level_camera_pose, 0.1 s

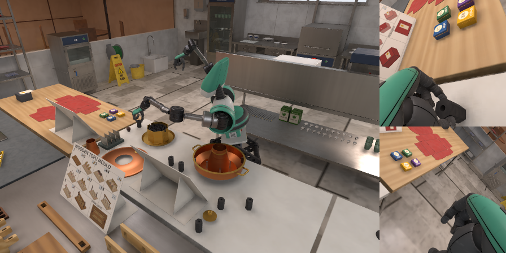R -87 564 1990, -1 100 0, -92 -1 39, 28, tips 15 17 124, 15 77 125, 7 43 74, -10 40 66, -21 39 60. L -413 925 1777, -1 100 0, 98 1 -21, 15, tips 15 -25 124, 16 -66 125, 6 -44 73, -10 -40 65, -22 -39 59. Base. Camera 981, 0 48 88, 100 0 0
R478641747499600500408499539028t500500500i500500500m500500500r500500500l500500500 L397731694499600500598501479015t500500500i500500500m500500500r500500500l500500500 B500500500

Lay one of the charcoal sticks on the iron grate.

R478641747499600500408499539029l500500499 L397731694499600500598501479000t502484496i501512497m500500497r500500497l501499497
